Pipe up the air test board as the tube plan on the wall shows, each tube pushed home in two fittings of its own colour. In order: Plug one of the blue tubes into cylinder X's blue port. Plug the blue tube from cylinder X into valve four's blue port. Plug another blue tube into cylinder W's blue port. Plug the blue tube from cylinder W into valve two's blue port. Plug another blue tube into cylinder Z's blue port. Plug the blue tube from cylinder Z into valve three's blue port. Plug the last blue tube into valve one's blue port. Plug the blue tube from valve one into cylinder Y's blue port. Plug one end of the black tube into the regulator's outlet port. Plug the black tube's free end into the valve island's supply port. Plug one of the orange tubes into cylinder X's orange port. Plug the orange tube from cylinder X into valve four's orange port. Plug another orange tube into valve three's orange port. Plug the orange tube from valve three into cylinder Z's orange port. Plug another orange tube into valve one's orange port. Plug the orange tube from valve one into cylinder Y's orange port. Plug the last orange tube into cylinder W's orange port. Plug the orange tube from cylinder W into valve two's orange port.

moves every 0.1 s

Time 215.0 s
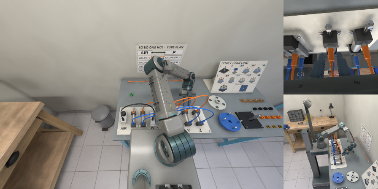C554 R589667342501571429600501502026e518583354 E500554

R497453539506486501500
R489449538511477502500
R476457537515471503500
R460473536518468506503
R446488535519467508500
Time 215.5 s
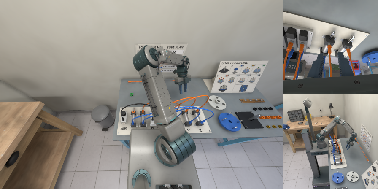C554 R578648361522586453589501545030e505562340 E500554

R437498534518467511500
R433502534517467513500
R432502535516467515503
R432502534514467517500e505473470
R431502533512468519500e512479481
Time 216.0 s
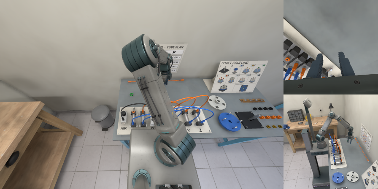C554 R544648378515598491550500586033e499544319 E500554

R431502534510470520500e517486491
R431501535509477521504e517492502
R431501536507486522500e514501510
R429501536506494523500e510507515
R429502536505498523500e507512518
